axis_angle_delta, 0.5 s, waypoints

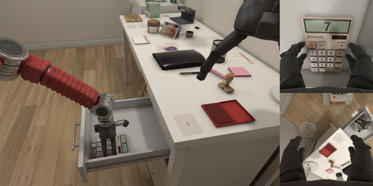R 551 -196 1002, 0 0 -100, 0 100 0, 126, tips 18 -74 147, 18 74 147, -18 74 147, -18 -74 147. L 562 199 507, 0 0 -100, -71 -71 0, 118, tips 18 68 147, 18 -67 147, -18 -67 147, -18 67 147. Camera 204 -191 1191, 67 43 -60, 55 -83 1

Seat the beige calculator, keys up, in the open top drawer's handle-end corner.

right position: 0.0 0.0 0.0; rotation: 0.02 -1.00 0.02 0.1
left position: 0.2 0.2 0.9; rotation: -0.69 0.73 -0.01 9.0; gripper: 11.2; thumb: 0.0 -0.5 0.0; index: 0.0 0.3 0.0; middle: 0.0 0.5 0.0; ring: 0.0 -0.5 0.0
